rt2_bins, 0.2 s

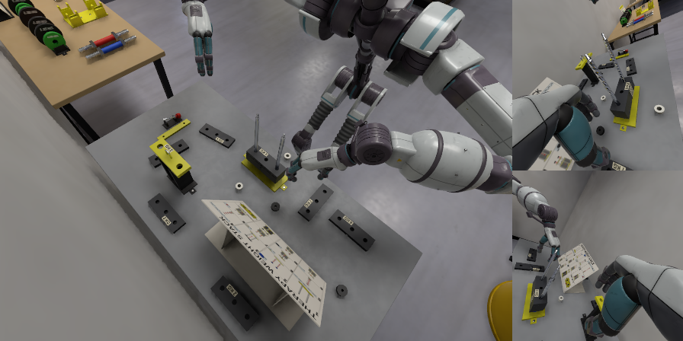R 601 -272 389, 20 24 -95, 59 75 31, 66, tips 21 14 153, 29 101 155, 6 101 155. L 570 175 185, 0 -1 -100, -66 75 0, 70, tips 21 -13 153, 30 -103 154, 6 -103 154. Base. Camera 985 303 881, -38 -33 -87, -70 72 3

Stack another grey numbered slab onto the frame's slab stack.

0 128 128 128 128 128 128 113 128 128 128 128 128 128 128 128 128 127 148 100 127 128 87 104 128 128 128 128 128 128 128 128 128 128 128 128
